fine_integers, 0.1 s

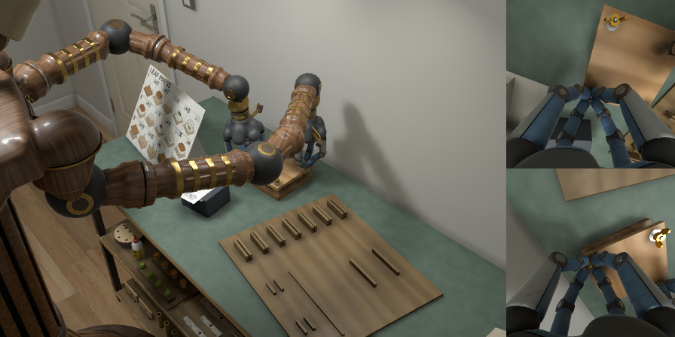R 876 -128 78, 0 4 -100, -38 93 3, 16, tips 0 -18 178, 18 -1 179, 0 17 179, -19 1 179. L 735 -2 80, 7 -3 -100, 89 -45 8, 13, tips 0 17 178, 14 1 177, 0 -16 178, -13 0 177. Base. Camera -195 -1207 1193, 49 63 -60, 76 -65 -5
87606,-12761,7783,-6042,30763,551,1564,0,-1794,17849,1828,-138,17894,5,1730,17931,-1872,79,17937,73489,-152,7958,26148,16131,705,1283,0,1689,17829,1404,72,17701,26,-1554,17755,-1318,32,17655,0,0,0

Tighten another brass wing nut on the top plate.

87586,-12703,7782,479,31451,523,1502,0,-1797,17846,1763,59,17826,-23,1721,17849,-1769,-87,17872,73328,-122,9916,26345,15835,633,1253,0,1571,17818,1515,48,17706,143,-1608,17758,-1477,33,17713,0,3,-2
